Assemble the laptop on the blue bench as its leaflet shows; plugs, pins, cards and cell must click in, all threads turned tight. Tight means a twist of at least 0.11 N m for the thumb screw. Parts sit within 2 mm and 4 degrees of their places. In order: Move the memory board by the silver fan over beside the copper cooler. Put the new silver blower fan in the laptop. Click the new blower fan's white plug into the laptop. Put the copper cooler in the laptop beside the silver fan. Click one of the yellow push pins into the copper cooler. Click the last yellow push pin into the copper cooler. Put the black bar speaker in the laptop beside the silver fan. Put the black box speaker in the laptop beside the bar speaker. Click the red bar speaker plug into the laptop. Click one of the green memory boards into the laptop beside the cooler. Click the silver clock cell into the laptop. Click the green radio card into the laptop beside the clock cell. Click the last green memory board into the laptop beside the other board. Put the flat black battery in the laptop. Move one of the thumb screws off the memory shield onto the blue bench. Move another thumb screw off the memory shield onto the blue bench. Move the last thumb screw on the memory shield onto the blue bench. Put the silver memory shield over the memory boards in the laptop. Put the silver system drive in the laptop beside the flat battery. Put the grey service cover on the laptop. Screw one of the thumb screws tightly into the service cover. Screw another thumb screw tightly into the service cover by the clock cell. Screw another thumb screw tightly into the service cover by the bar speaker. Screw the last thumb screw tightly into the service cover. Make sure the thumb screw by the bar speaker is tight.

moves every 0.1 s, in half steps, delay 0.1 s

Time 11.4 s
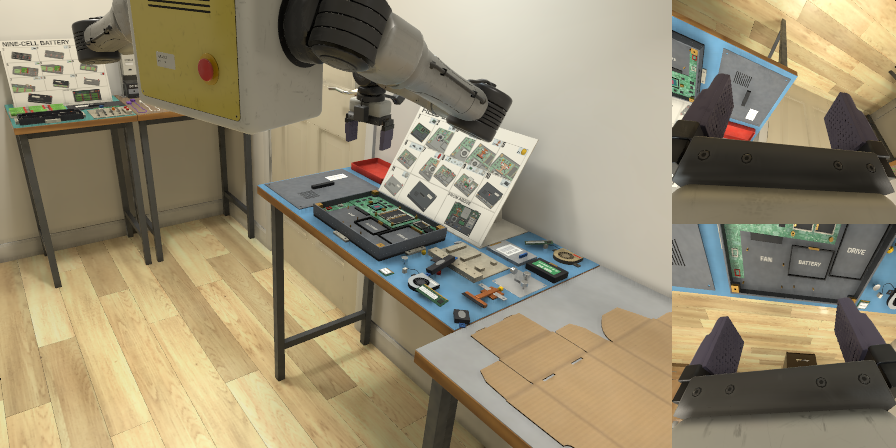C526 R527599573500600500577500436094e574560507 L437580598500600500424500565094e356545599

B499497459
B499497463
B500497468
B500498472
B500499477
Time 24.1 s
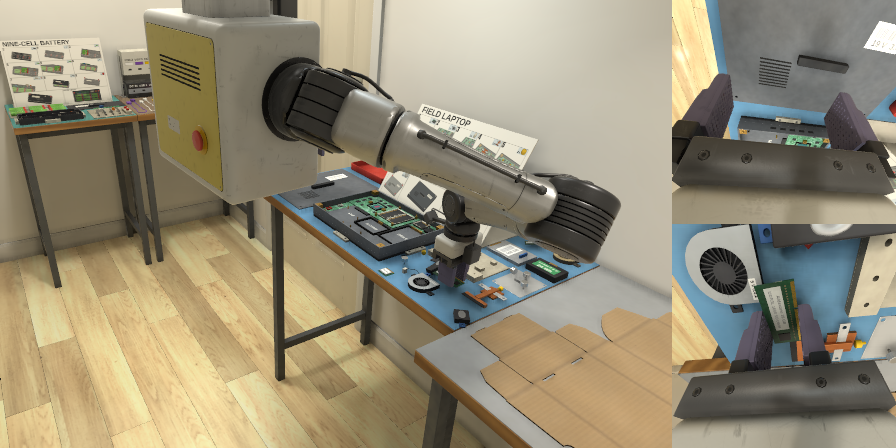C526 R570649496499600504580499561029e586575419 L483627630500600500584500555094e405556628

R510508511
hold
hold
R501500497
R502502499
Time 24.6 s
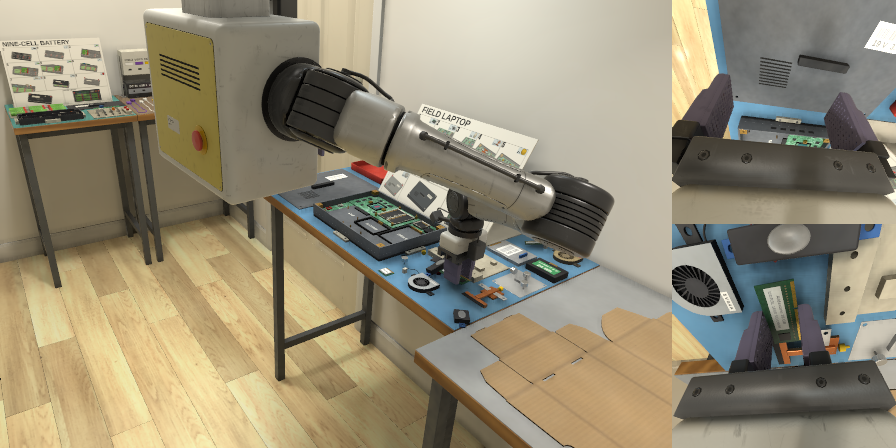C526 R573650499500600500581500558029e587577424 L483627630500600500584500555094e405556628

R503512501500502500500 L500500500
R502520499
R500520500
R500514500
R500510500
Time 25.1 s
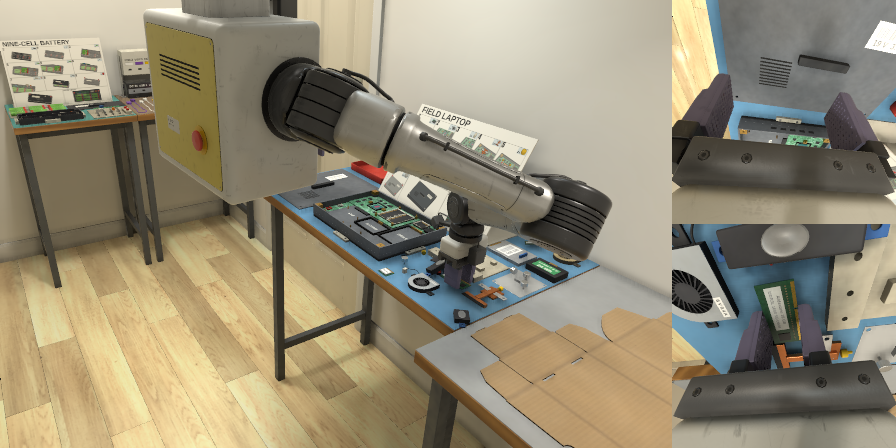C526 R574654499500600500582500558029e586578424 L483627629500600500584500555094e405556628

R500508500
hold
hold
R500502500500500500510
R500502500500500500509
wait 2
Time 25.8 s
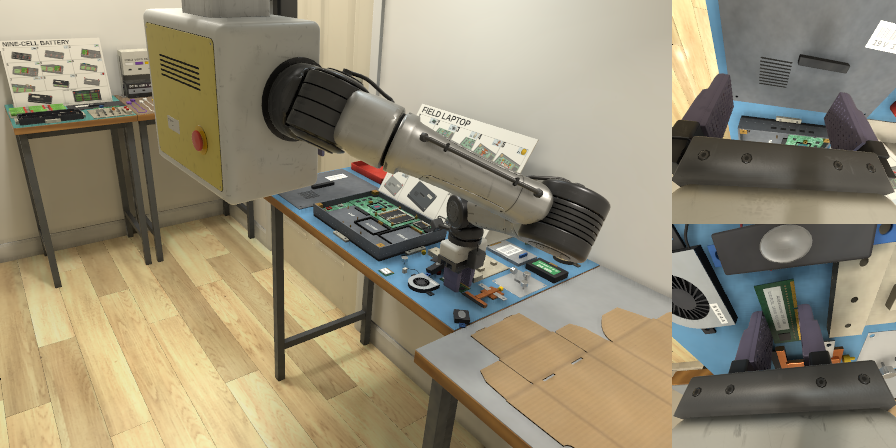C526 R574655499500600500582500558029e586579424 L483627629500600500584500555094e405556628

hold
hold
R500496500
R500482500
R500468500
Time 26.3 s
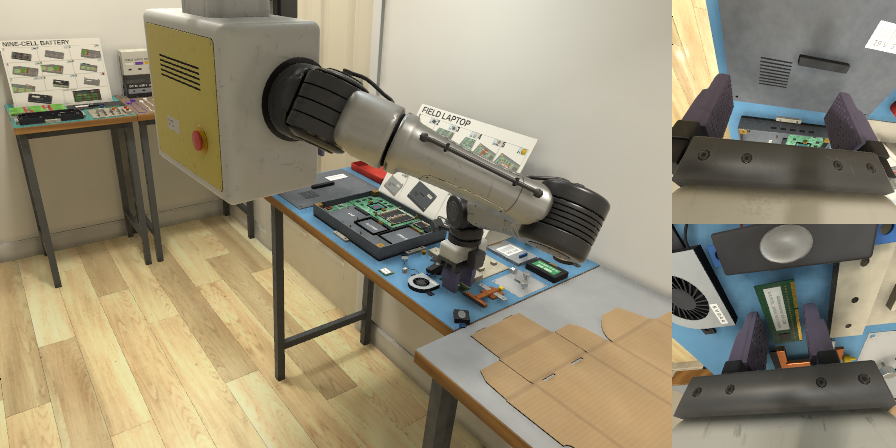C526 R574655499500600500582500558038e586579424 L483627629500600500584500555094e405556628

R500462500
R500466500
R500480500
hold
hold
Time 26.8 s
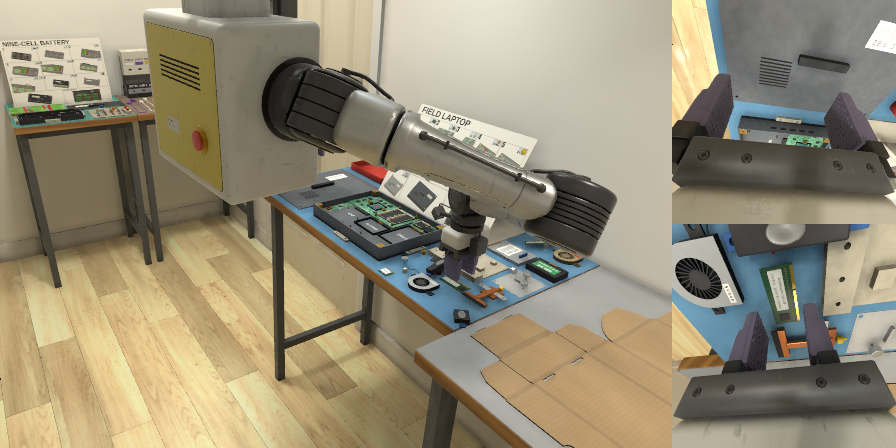C526 R574647499500600500582500558038e587575423 L483627629500600500584500555094e405556628

hold
R506476494 L515502471500500500469
R514454480 L533504439
R538450446 L549508412e555508510
R556462414 L555510398
R565468398 L558510390
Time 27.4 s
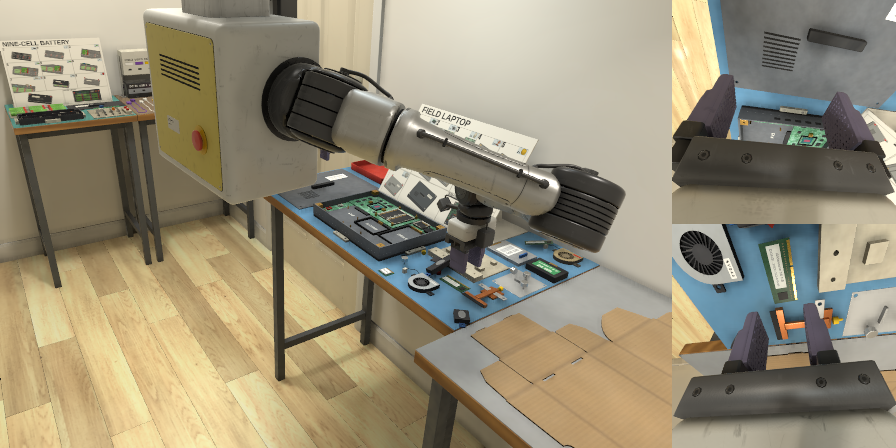C526 R577640494500600500582500558038e587570416 L489628619500600500583500555084e411557629

R567470395 L558510390
R569472397 L559508392
R568472399 L559508392500502500500e602524493
R564472401 L557508392e605526486
R560474406 L557508392e608530476
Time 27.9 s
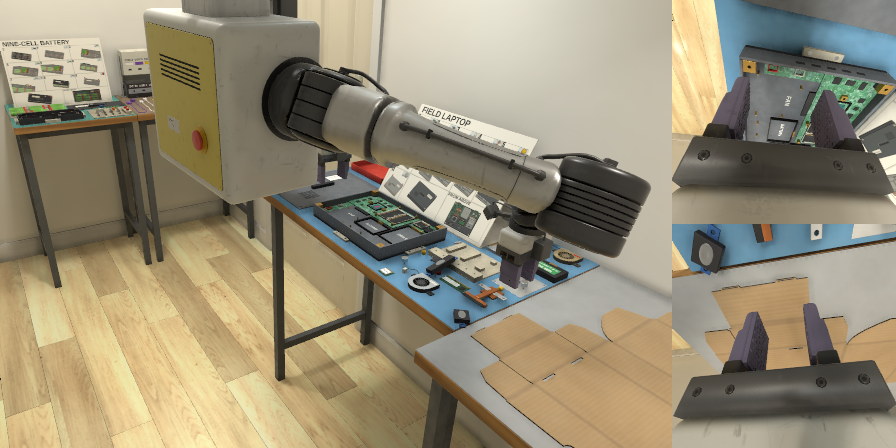C526 R595632467500600500582500558038e577559392 L504631590499600500584500555063e436564629

R550480425 L559510392e610528469
R537486444 L559508392
R520492472 L558508394
L557508392
R500500500 L557508392
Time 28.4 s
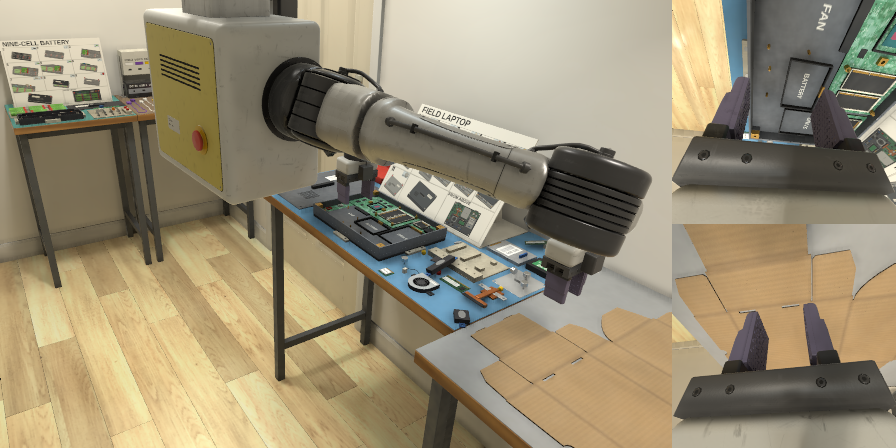C526 R607627449500600500582500558038e570553382 L520633561499600500584500554063e465572620

L559508392499502498500
L559510392
L559508392e587516416
L559508392e582512409
L559508392e574512404
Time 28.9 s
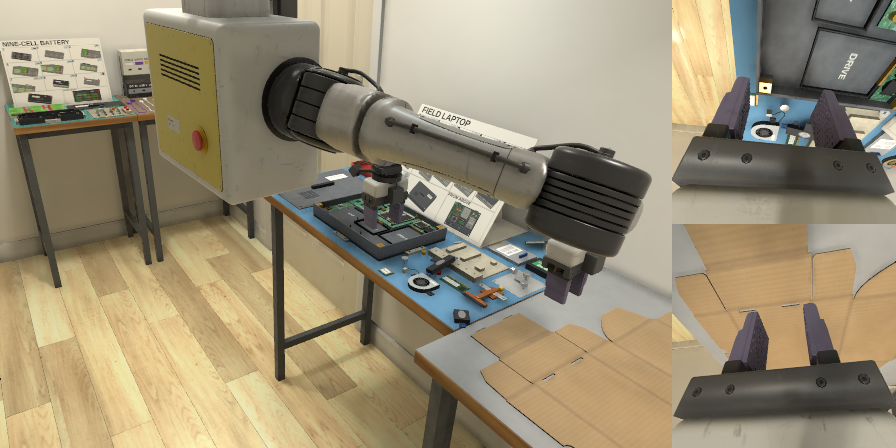C526 R607627449500600500582500558038e570553382 L536635532500600500584500554063e491579599

L556508391
L556510395
L551516405
L544524421500502500500
L527536452
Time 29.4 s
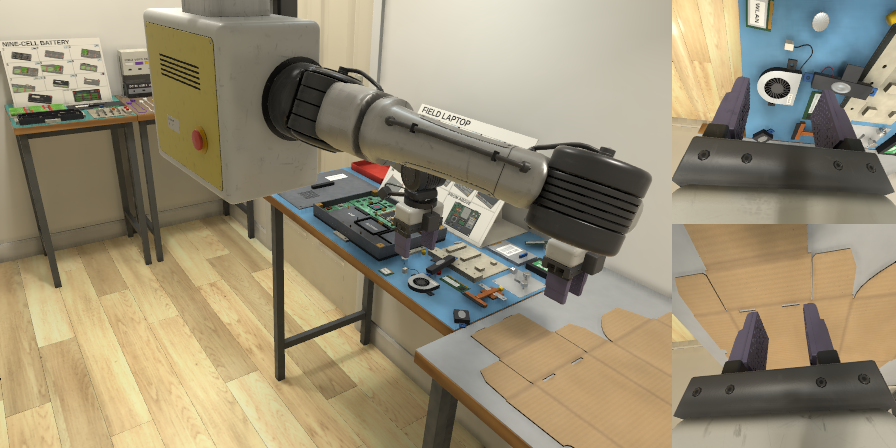C526 R607627449500600500582500558038e570553382 L551638504500600500584500554063e508582573

L512544479
L503530497499500498500
L501512502
hold
hold
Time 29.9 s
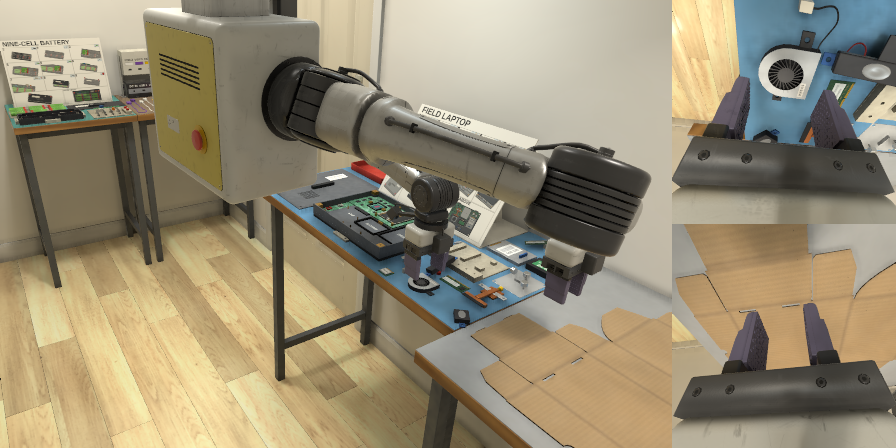C526 R607627449500600500582500558038e570553382 L554645497500600500585500553063e509586564

hold
hold
L499500503
hold
hold
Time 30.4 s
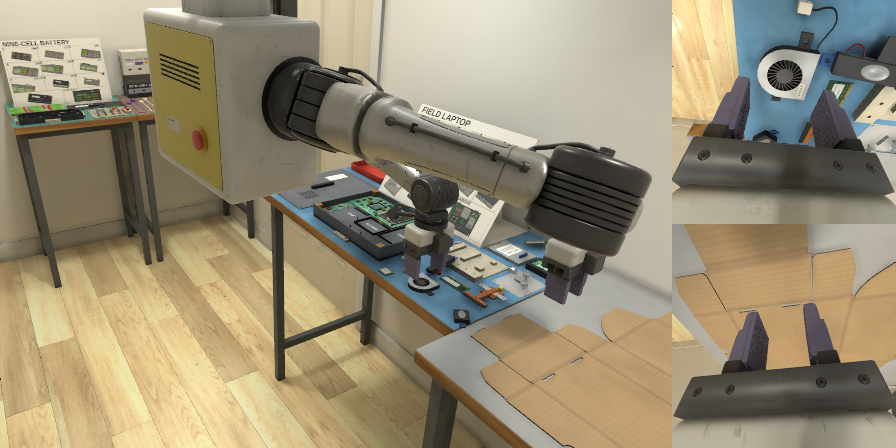C526 R607627449500600500582500558038e570553382 L554645497500600500585500553063e509586564

hold
L500518500500498500500
L498534501500496500500
L497534499500496500500
L498524501
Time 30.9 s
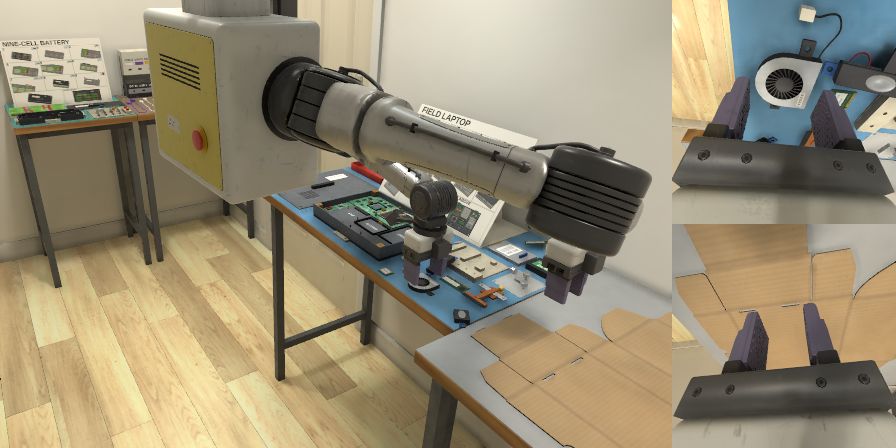C526 R607627449500600500582500558038e570553382 L554650497500600500584500555063e508588563

L500518500500498500500
L500514500
L500508500
L500504500
hold
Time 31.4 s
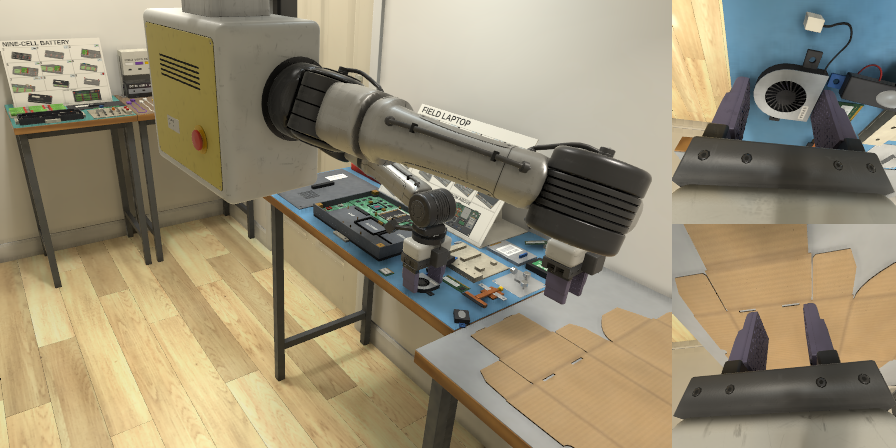C526 R607627449500600500582500558038e570553382 L554654497500600500583500556063e507590562

L500500500500500500494
hold
hold
hold
L500500500500500500494
hold
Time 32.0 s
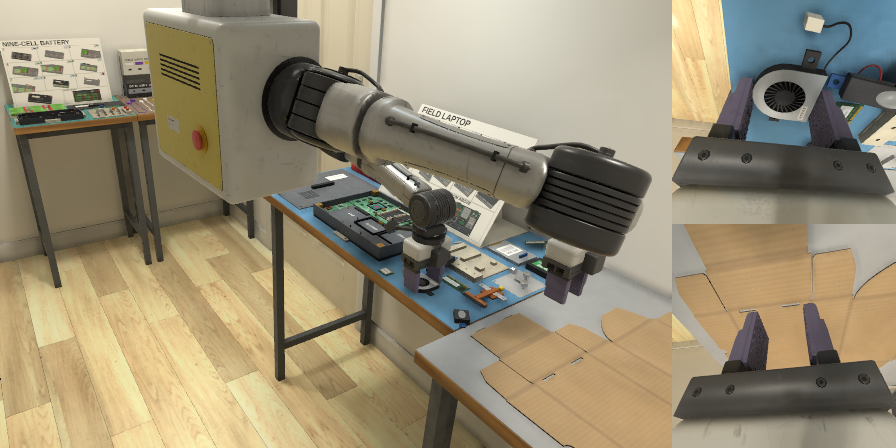C526 R607627449500600500582500558038e570553382 L554654497500600500583500556057e507591562

L500500500500500500494
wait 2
L498474501e508482510
L496446501
L495420504
L489406506
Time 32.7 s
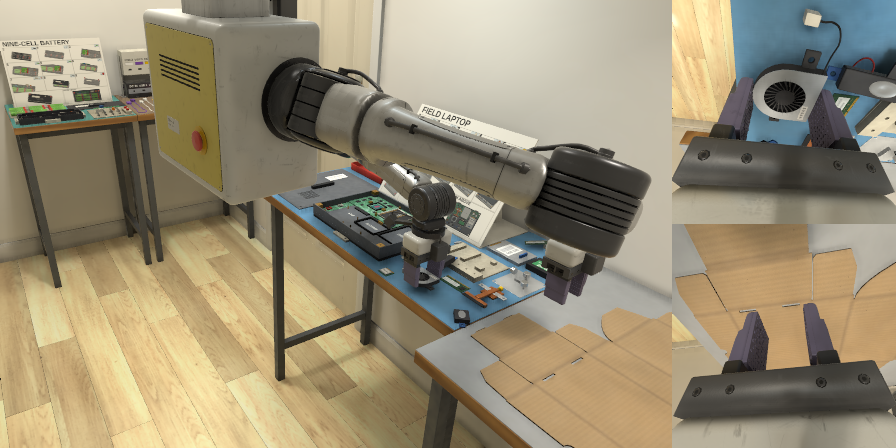C526 R607627449500600500582500558038e570553382 L554648497500600500583500556057e509587564

L484406510
L481420517
L477450530
L473480544
L471498561e473492561
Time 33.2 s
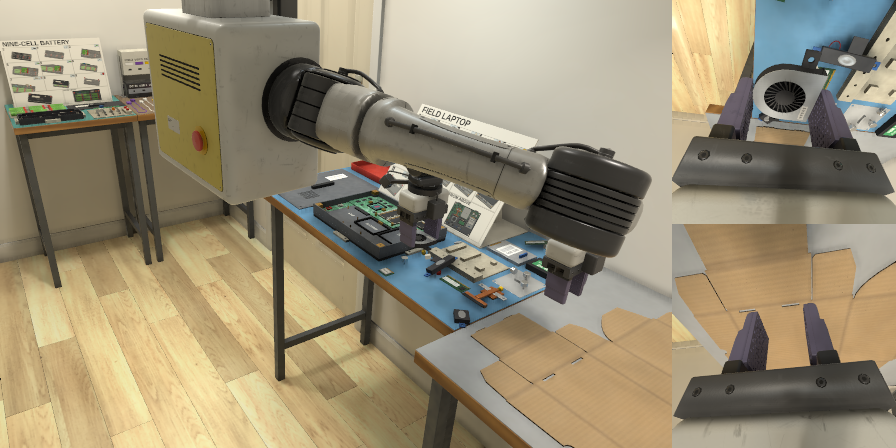C526 R607627449500600500582500558038e570553382 L549627501500600500583500556057e509578573

L472502576
L472500589
L471500597
L471500602
L471502604
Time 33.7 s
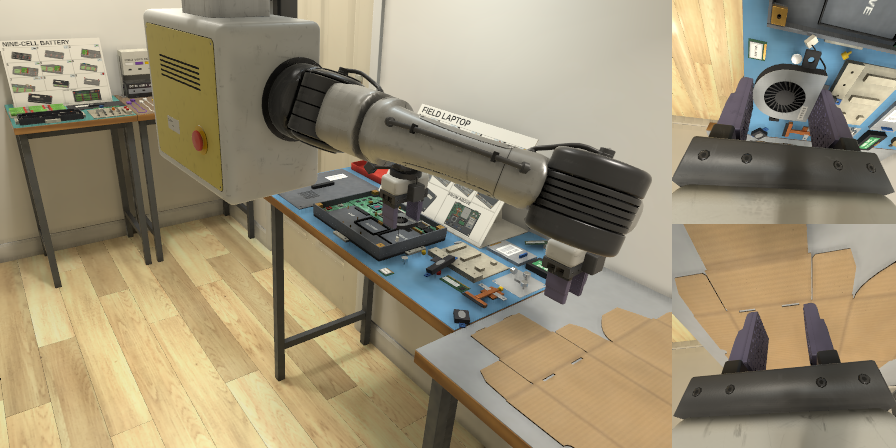C526 R607627449500600500582500558038e570553382 L542627522500600500583500556057e499576592

L471500604
L471500604
L472500606e427480564
L472502606e427478558
L472500606e423480553
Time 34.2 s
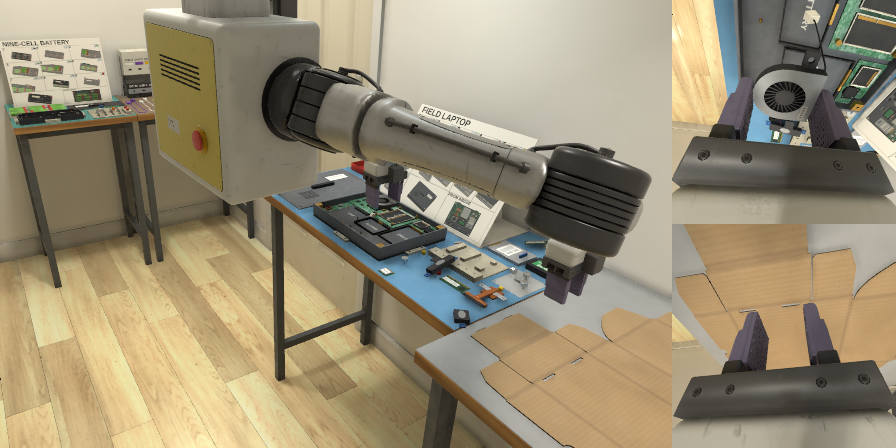C526 R607627449500600500582500558038e570553382 L534627550500600500583500556057e480573611

L472500601e425482546
L474500592
L476500583
L484500567
L487502552
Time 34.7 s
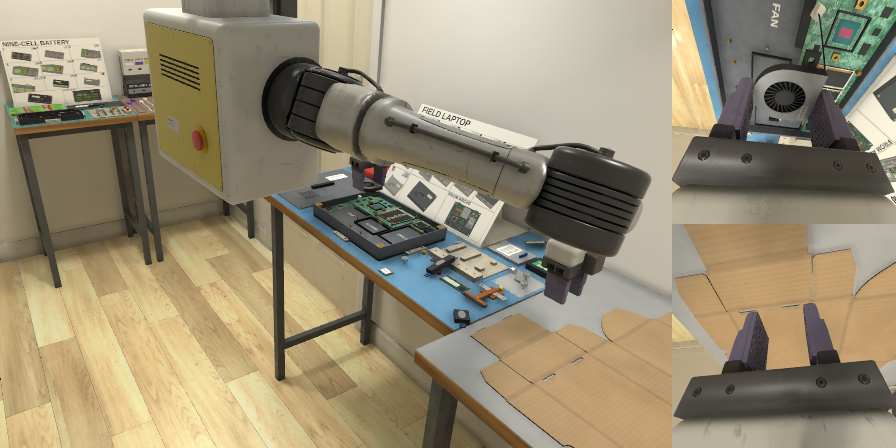C526 R607627449500600500582500558038e570553382 L527627576500600500583500556057e461568622

L491512535
L493520522
L498516511
L499506504
hold
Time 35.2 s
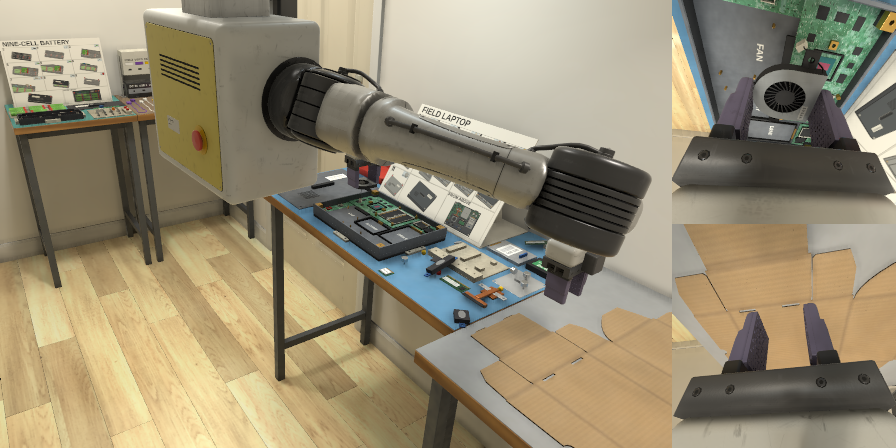C526 R607627449500600500582500558038e570553382 L524630584500600500583500556057e455569625

hold
hold
L500500500
hold
hold
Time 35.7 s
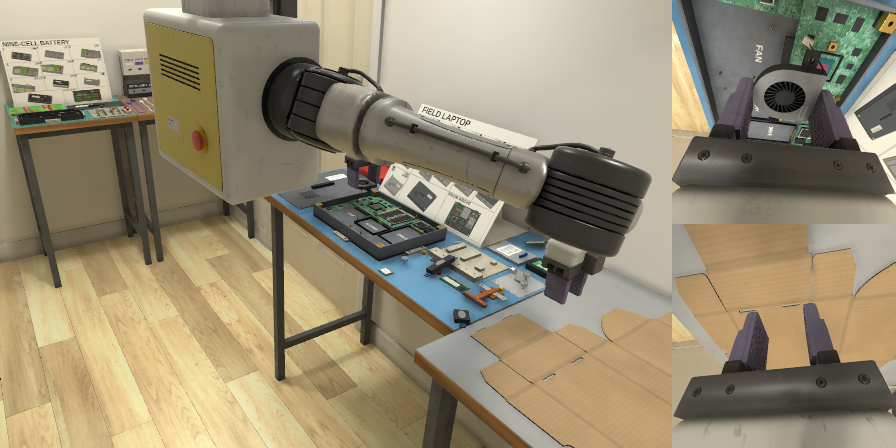C526 R607627449500600500582500558038e570553382 L524630585500600500583500556057e455569625

hold
hold
hold
hold
hold
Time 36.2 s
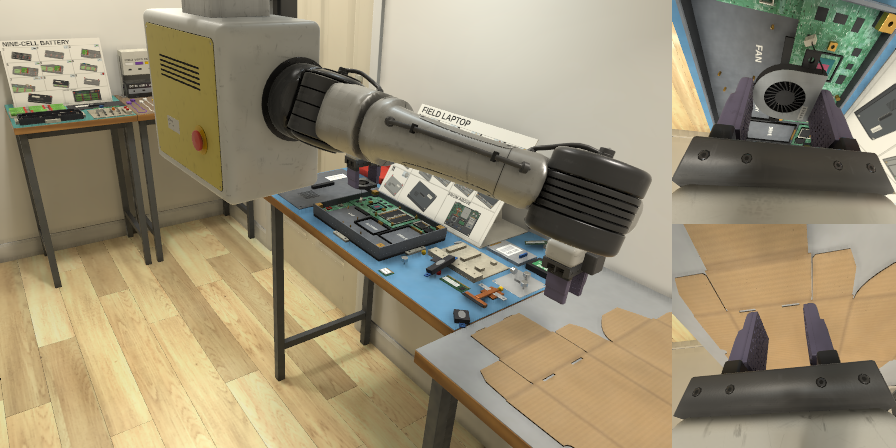C526 R607627449500600500582500558038e570553382 L524630585500600500583500556057e455569625

hold
hold
hold
hold
hold
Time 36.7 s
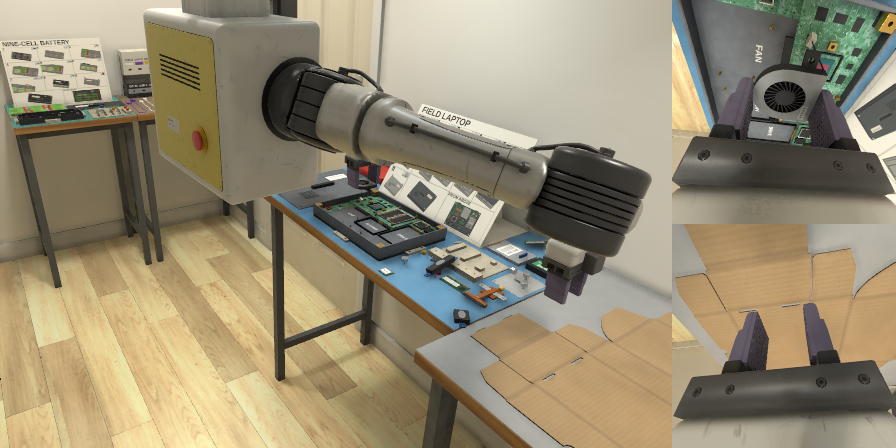C526 R607627449500600500582500558038e570553382 L524630585500600500583500556057e455569625

hold
hold
hold
hold
hold
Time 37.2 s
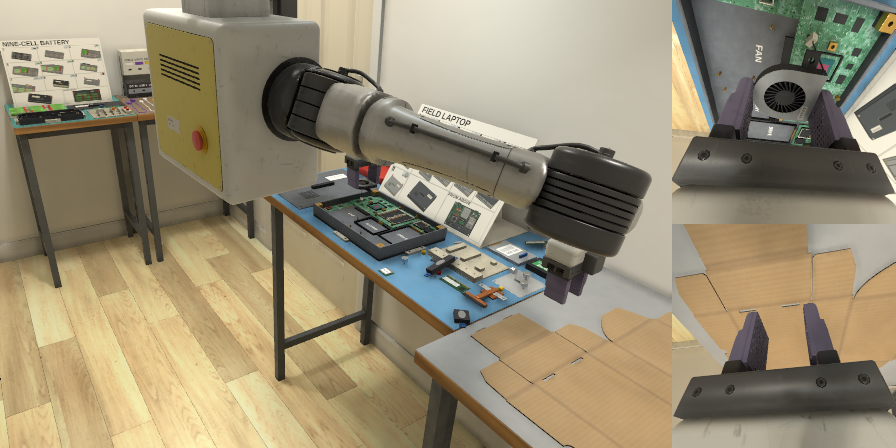C526 R607627449500600500582500558038e570553382 L524630585500600500583500556057e455569625

hold
L498502507
L498504513
L497506516
L499506515
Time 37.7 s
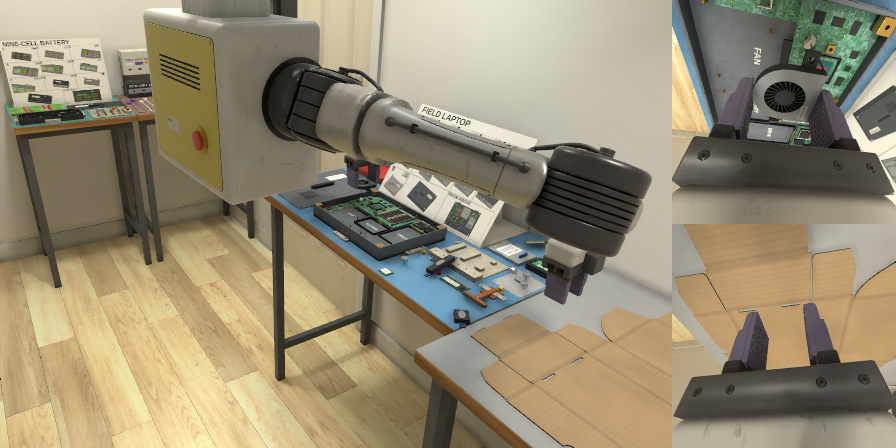C526 R607627449500600500582500558038e570553382 L524630586500600500583500555057e454569625

L500508511
L500508506
hold
hold
hold
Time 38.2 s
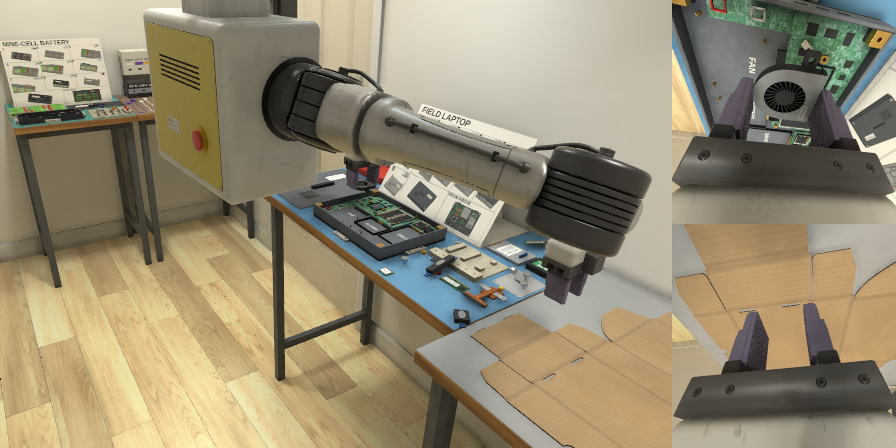C526 R607627449500600500582500558038e570553382 L524632588500600500583500556057e453569625

L499500498
L500500494
L502502487
L502502482
L502502482
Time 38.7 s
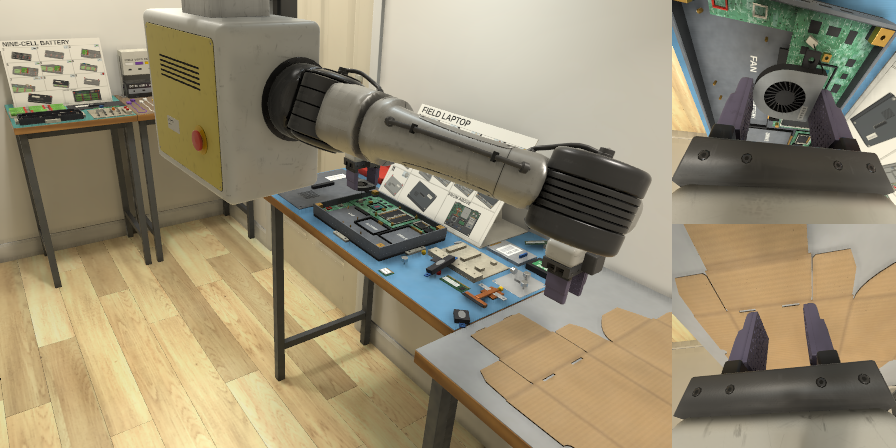C526 R607627449500600500582500558038e570553382 L524632587500600500583500556057e453570625

L502504482
L503508480
L503508478
L503508478
L503510480
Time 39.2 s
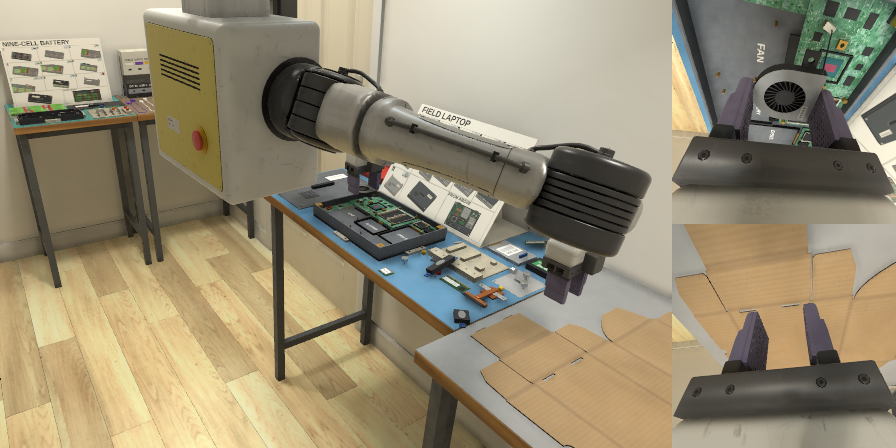C526 R607627449500600500582500558038e570553382 L525634582500600500583500556057e456571623

L503510480
L503510480
L503510480
L502512482e513500495
L501514485e511500496
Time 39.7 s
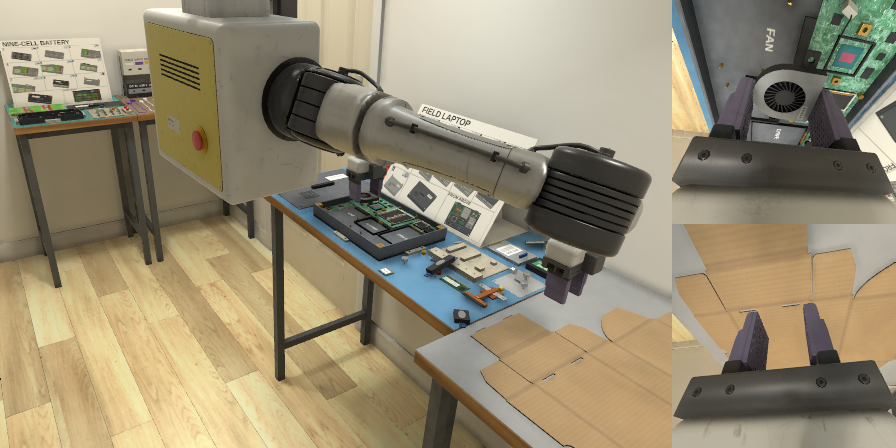C526 R607627449500600500582500558038e570553382 L526636576500600500583500556057e460574621

L503514486e509508495
L503514486
L502512487
L500510489
L500506494
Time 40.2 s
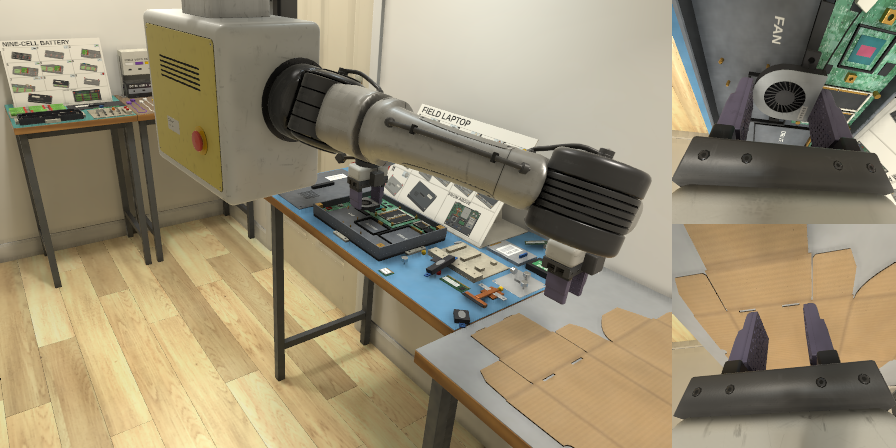C526 R607627449500600500582500558038e570553382 L526640572500600500583500556057e462576620

L500502500
L496500512
L492500524
L481498524
L472498516
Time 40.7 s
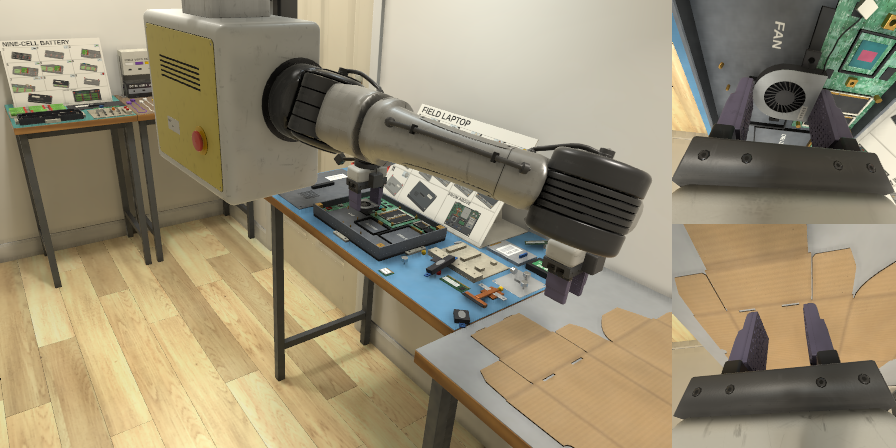C526 R607627449500600500582500558038e570553382 L526641574500600500583500556057e461576620

L471498513
L471500515
L479508514
L487518511501502502500
L494526506
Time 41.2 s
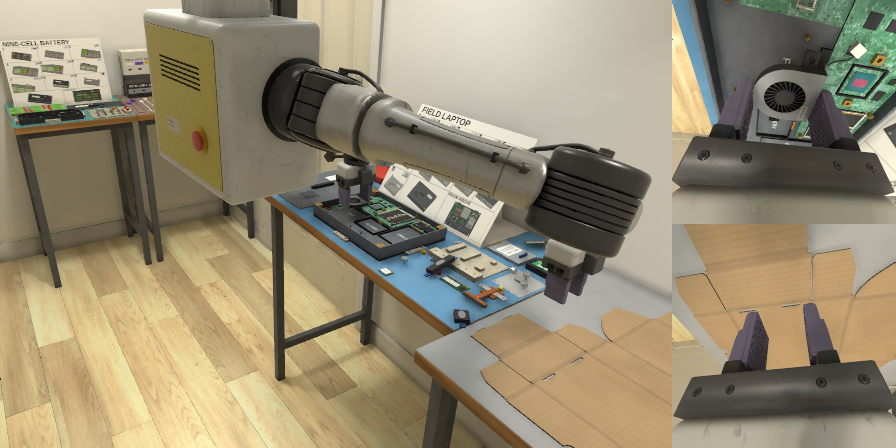C526 R607627449500600500582500558038e570553382 L519641578500600500583500556057e453575623

L499528503
L500520500
hold
hold
hold
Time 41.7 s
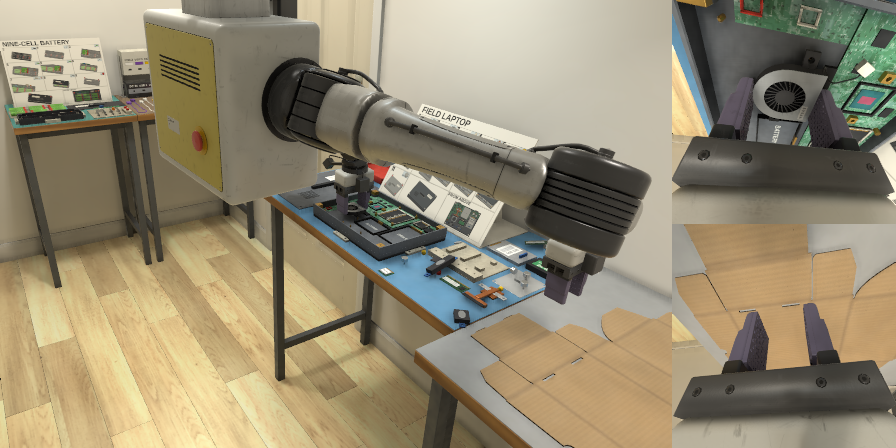C526 R607627449500600500582500558038e570553382 L518647579499600500584501555057e453577622

hold
L503478501
L505456502
L510438509
L512434510501500502500
L515446514
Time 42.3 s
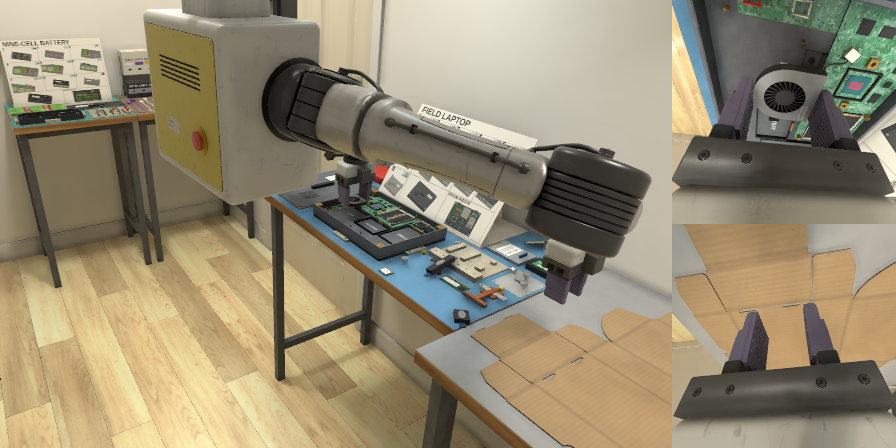C526 R607627449500600500582500558038e570553382 L519639580499600500584500555057e453574624

L518462515
L518482515e509484501
L515494514e510490499
L512500510e506494500
L509502507
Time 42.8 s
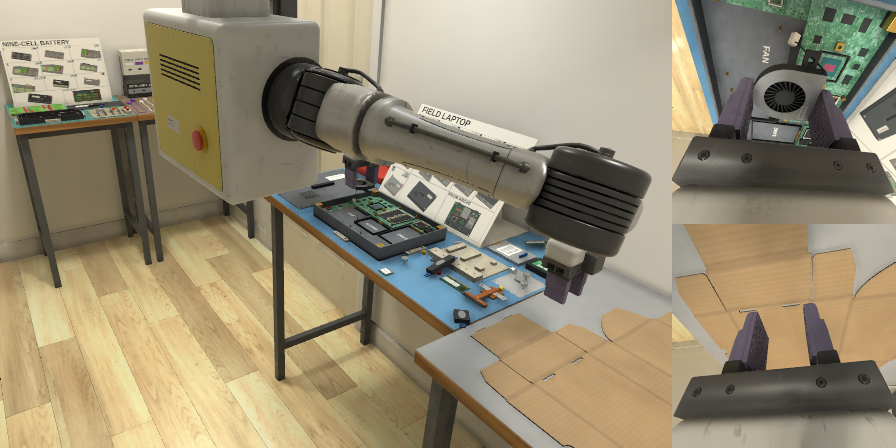C526 R607627449500600500582500558038e570553382 L523630583498600501584501555057e455568625

L504500505
L503500503
hold
hold
hold
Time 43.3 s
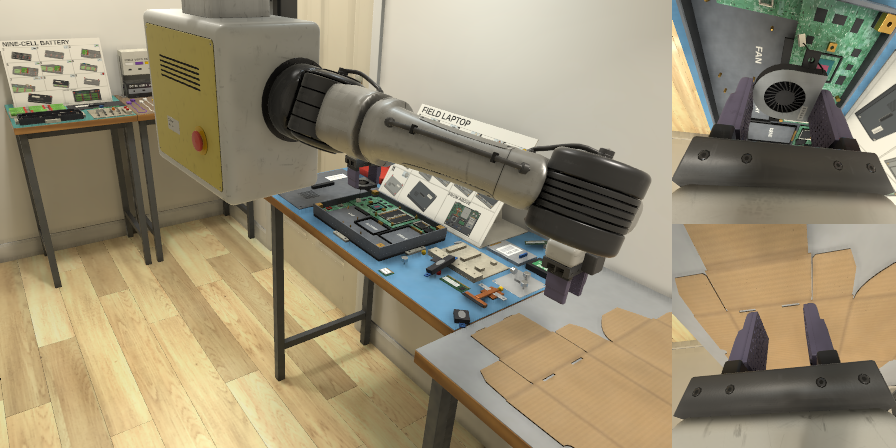C526 R607627449500600500582500558038e570553382 L525630585499600501584501555057e456568624

hold
hold
hold
hold
hold
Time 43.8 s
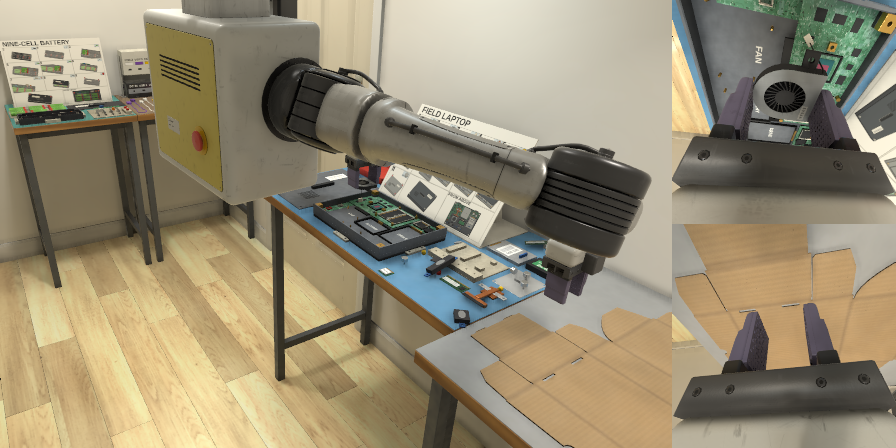C526 R607627449500600500582500558038e570553382 L525630585499600501584501555057e456568624

hold
hold
hold
hold
hold
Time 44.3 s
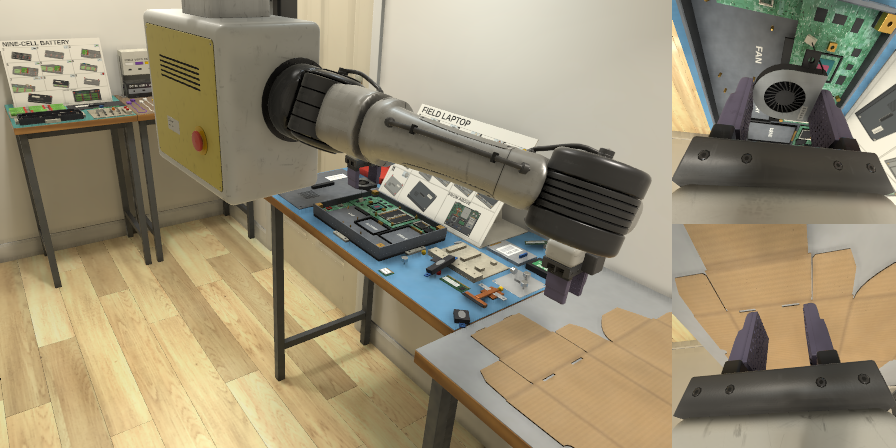C526 R607627449500600500582500558038e570553382 L525630585499600501584501555057e456568624

hold
hold
hold
hold
hold
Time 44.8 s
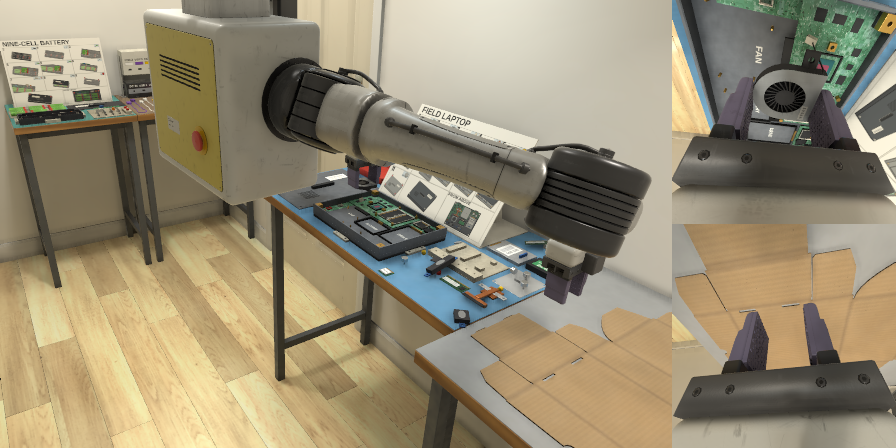C526 R607627449500600500582500558038e570553382 L525630585499600501584501555057e456568624

L505502502
L510504505
L515506505
L513506506
L510506505
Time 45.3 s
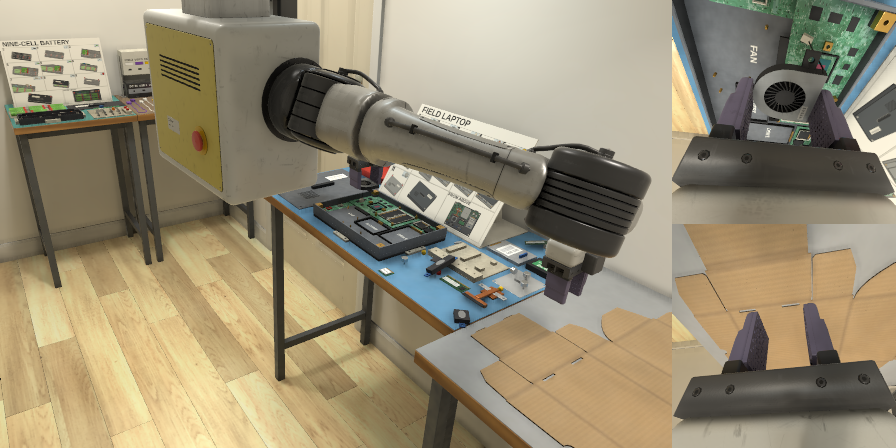C526 R607627449500600500582500558038e570553382 L526631586499600501584501555057e457568624

L506508504
hold
hold
hold
hold
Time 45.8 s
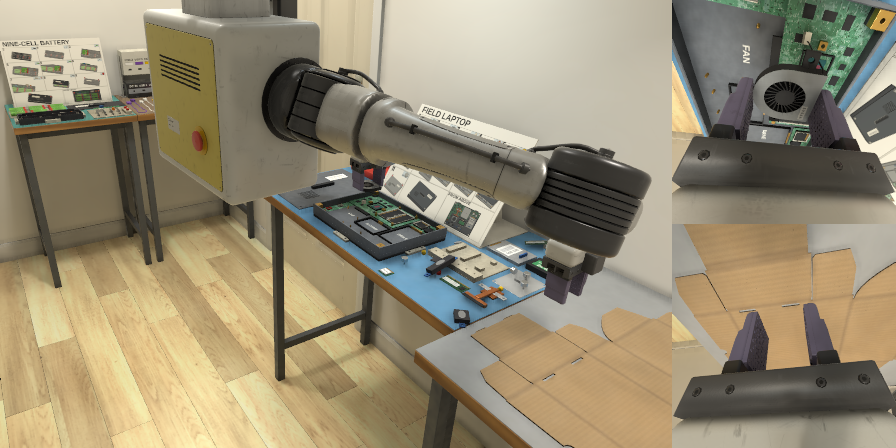C526 R607627449500600500582500558038e570553382 L528632586499600501584501555057e458569624

L494500496
L487500494
L483502493
L483504493
L482506492
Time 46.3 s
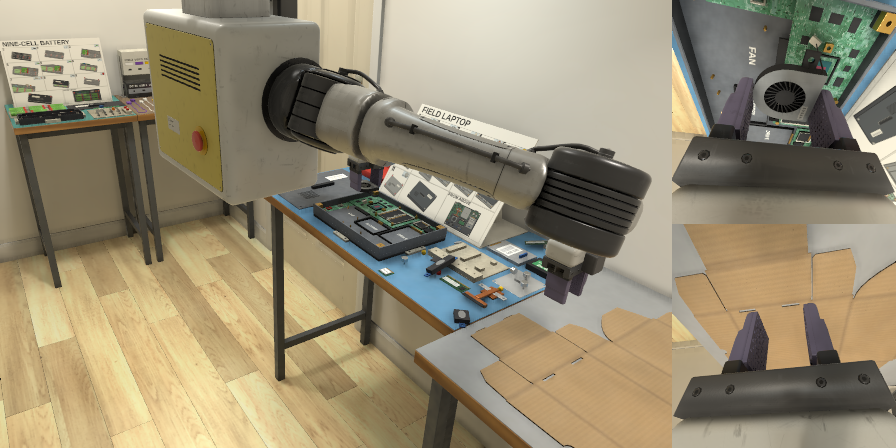C526 R607627449500600500582500558038e570553382 L526632585499600501584501555057e456569624

L481506490
L482508492
L480508492
L480508492
L480508492
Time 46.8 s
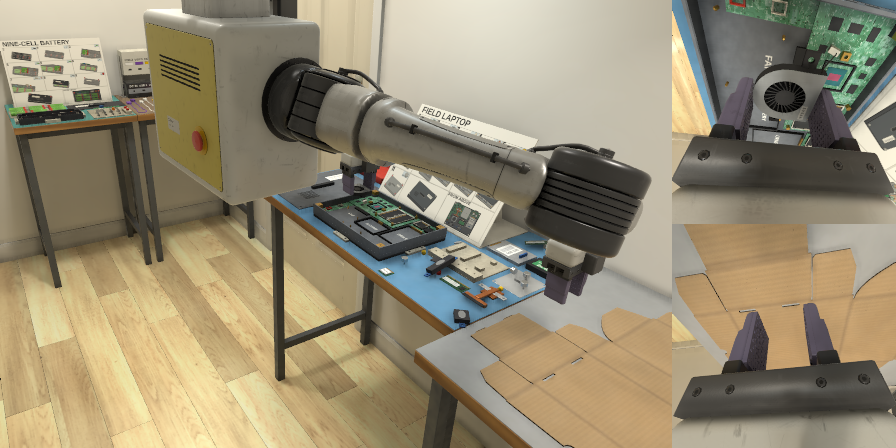C526 R607627449500600500582500558038e570553382 L521634583499600501584501555057e453570625

L482510492
L482512492
L485512493
L485514495
L485514495
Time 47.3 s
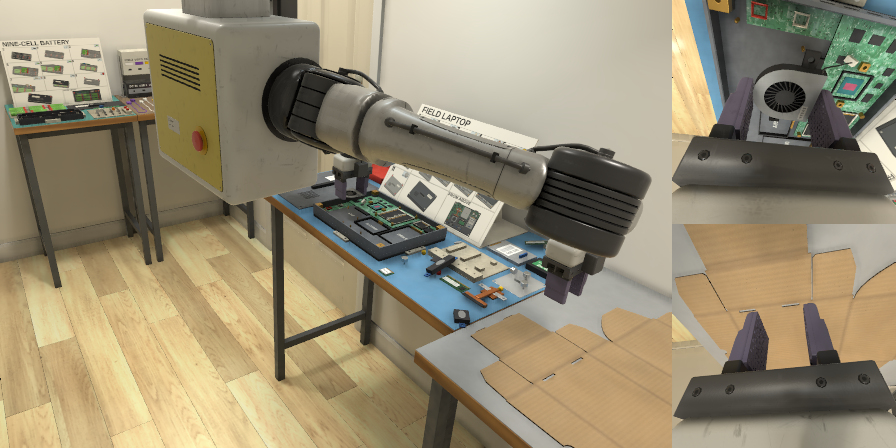C526 R607627449500600500582500558038e570553382 L516637581499600501584501555057e450572625

L487514494
L489512493
L490510495
L493506498
L500502500
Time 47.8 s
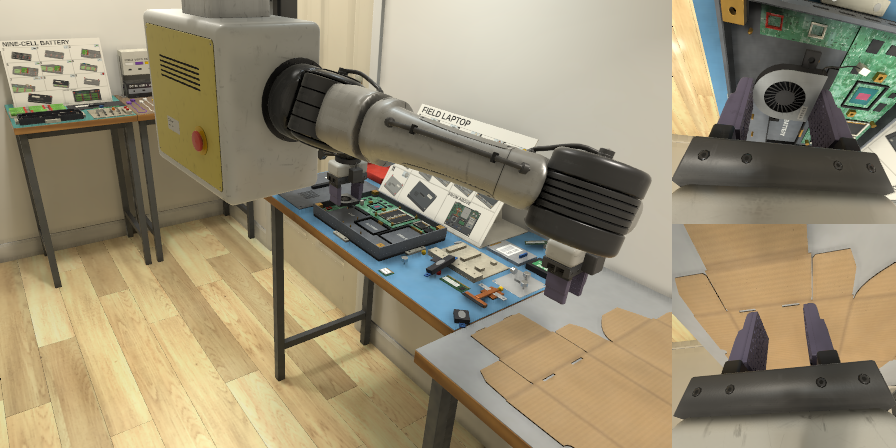C526 R607627449500600500582500558038e570553382 L513641579499600501584501555057e448574625

L514500503
L527500505
L529504498
L521512493
L510524492
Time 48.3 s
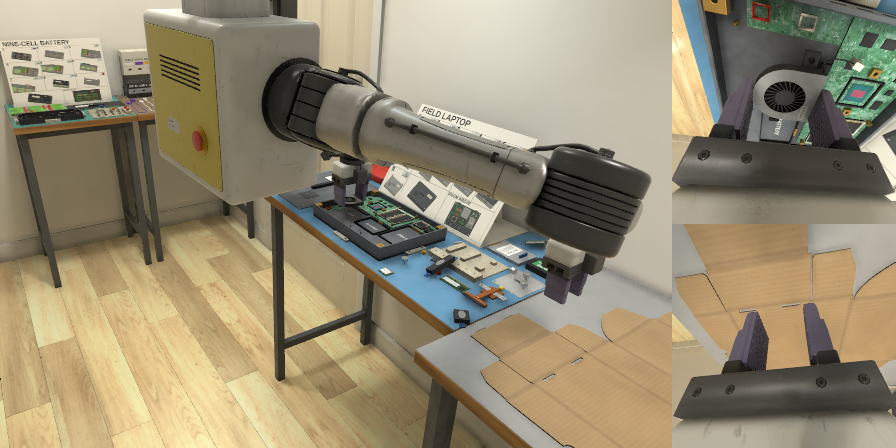C526 R607627449500600500582500558038e570553382 L517641580498600501584501555057e452575624

L503530497
L500522500
hold
hold
hold
